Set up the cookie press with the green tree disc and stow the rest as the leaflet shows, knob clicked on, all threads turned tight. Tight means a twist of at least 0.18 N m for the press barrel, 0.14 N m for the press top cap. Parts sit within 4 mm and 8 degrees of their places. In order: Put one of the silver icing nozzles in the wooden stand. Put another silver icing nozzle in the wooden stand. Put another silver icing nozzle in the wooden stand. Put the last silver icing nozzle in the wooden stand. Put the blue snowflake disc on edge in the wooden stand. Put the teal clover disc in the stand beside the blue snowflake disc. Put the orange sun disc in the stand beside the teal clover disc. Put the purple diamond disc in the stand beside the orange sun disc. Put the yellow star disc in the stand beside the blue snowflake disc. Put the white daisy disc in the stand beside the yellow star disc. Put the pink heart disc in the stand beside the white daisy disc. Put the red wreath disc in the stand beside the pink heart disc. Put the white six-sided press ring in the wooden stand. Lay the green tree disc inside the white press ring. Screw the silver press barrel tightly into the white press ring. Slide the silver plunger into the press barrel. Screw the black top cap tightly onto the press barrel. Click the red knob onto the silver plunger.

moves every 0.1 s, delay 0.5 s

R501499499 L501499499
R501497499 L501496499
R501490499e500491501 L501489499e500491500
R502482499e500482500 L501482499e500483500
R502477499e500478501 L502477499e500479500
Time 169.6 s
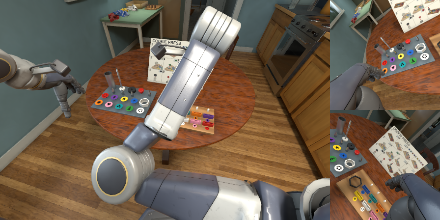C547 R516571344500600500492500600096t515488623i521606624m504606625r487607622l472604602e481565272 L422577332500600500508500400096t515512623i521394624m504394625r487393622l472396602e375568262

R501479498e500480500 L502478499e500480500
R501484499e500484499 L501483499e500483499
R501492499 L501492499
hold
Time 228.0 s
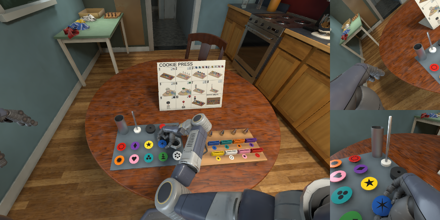C547 R497654336461585465430497571026t516518624i515575625m507544571r490540563l479539557e507617268 L402577295500600500508500400096t515512623i521394624m504394625r487393622l472396602e376580222

R547483496515489487500m500500497r499501499l500501498e516508509
R548488496517487486500e519511505
R545491495519486485500r500501499l500501499e520513499
R542493495521485486500e520515494
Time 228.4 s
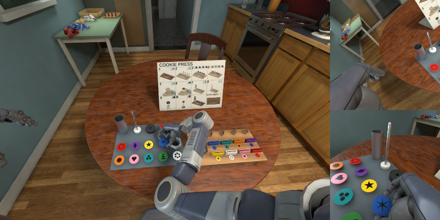C547 R501648336465588467428497570026t515518624i515575625m507544567r490540559l479540554e507616270 L402577295500600500508500400096t515512623i521394624m504394625r487393622l472396602e376580221

R539495494523485487500e521516489
R537496494524485488500e521516484
R535497495525485490500e523516481
R534499495525485491500e525516477
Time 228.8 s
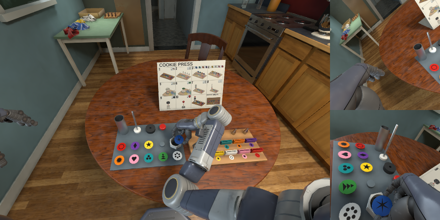C547 R522642335489599488416498554026t515518624i515575625m507544564r490541558l479541552e514621271 L402577295500600500508500400096t515512623i521394624m504394625r487393622l472396602e376580221

R533500494526485492500e526515474
R531500494527484494500
R530500495527484496500
R530501496527485498500
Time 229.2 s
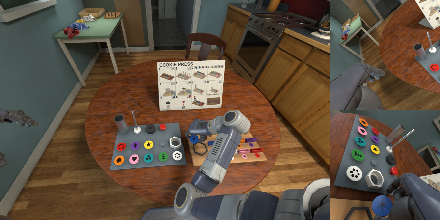C547 R539640334506597523406498533026t515518624i515575625m507544564r490542558l478541552e524628265 L402577295500600500508500400096t515512623i521394624m504394625r487393622l472396602e376580221

R528502496525486499500e523504478
R524501497522487500500e512501490
R516503498516491501500e506500496
R509506498509496501500e503501497
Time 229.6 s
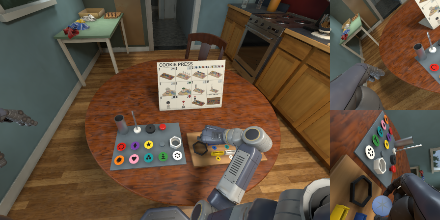C547 R552639334505579561400499509026t516518624i515575625m507544564r490542558l478541552e536633252 L401577295500600500508500400096t515512623i521394624m504394625r487393622l472396602e375580222

R503504499504498500500e502501498
Rt501507500r499501499
hold
hold
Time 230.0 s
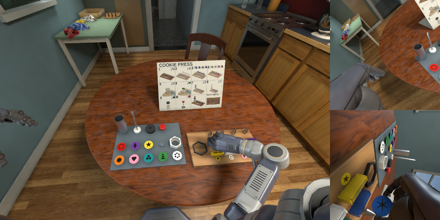C547 R562640333492556583400500491026t516518624i515575625m507544564r490542558l478541552e543635246 L401577296500600500508500400096t515512623i521394624m504394625r487393622l472396602e375580222

hold
hold
R500500499
R499500499
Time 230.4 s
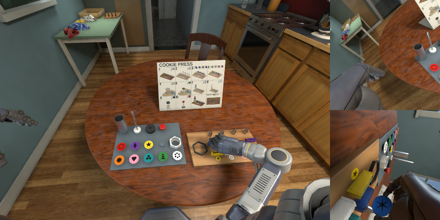C547 R563640333491553585401500489026t516518624i515575625m507544564r490542557l478541552e544635246 L401577295500600500508500400096t515512623i521394624m504394625r487393622l472396602e375580222

hold
hold
hold
R501502500e519500482
